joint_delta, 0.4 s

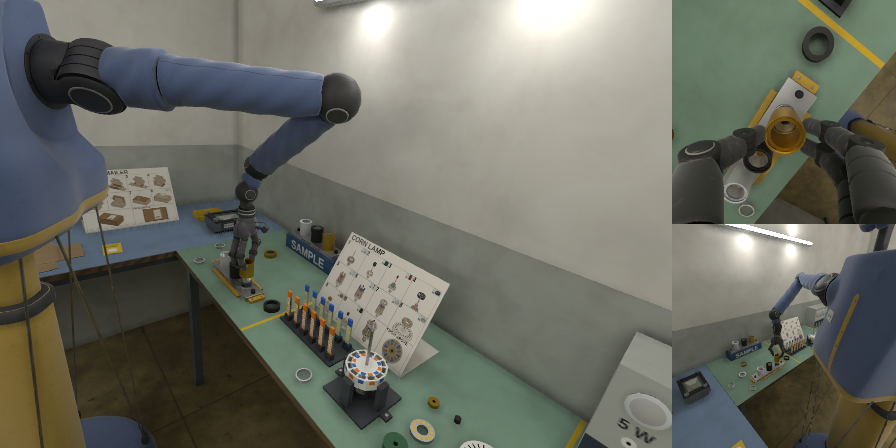R joints 49 96 -91 133 -54 -24 -37, 303 -549 128, 0 -1 -100, -91 42 0, 43, tips 0 -34 176, 15 33 178, -15 31 178. Torso joints 889. Base. Camera -833 -720 730, 93 -12 -36, -9 -99 10

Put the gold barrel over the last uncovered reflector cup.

R483478479475539483481486t500519494i500483496m500484496 B500500500
